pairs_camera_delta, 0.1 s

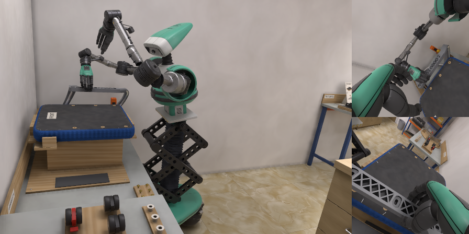R -537 -184 1681, -7 94 34, 36 35 -87, 34, tips 15 21 125, 21 70 125, 5 70 125, -13 70 121, -28 67 109. L -380 -351 1411, -45 82 34, 12 44 -89, 57, tips 15 -11 124, 21 -83 125, 4 -82 125, -12 -83 122, -28 -85 109. Base. Camera 739, 10 -95 -30

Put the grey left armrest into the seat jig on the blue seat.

R: position x=-5 y=+43 z=+8 rotation rx=+1.1 ry=+0.1 rz=+0.1 grip=-15 thumb thumb_x=+1 thumb_y=+34 thumb_z=-11 index index_x=+0 index_y=-18 index_z=-5 middle middle_x=+0 middle_y=-6 middle_z=-1 ring ring_x=+0 ring_y=-4 ring_z=+0 little little_x=+0 little_y=+1 little_z=+0 | L: position x=+1 y=+0 z=+0 thumb thumb_x=+0 thumb_y=+0 thumb_z=+0 index index_x=+0 index_y=+0 index_z=+0 middle middle_x=+0 middle_y=+0 middle_z=+0 ring ring_x=+0 ring_y=+0 ring_z=+0 little little_x=+0 little_y=+0 little_z=+1 | base forward=+0 left=+0 turn_left=+0.0
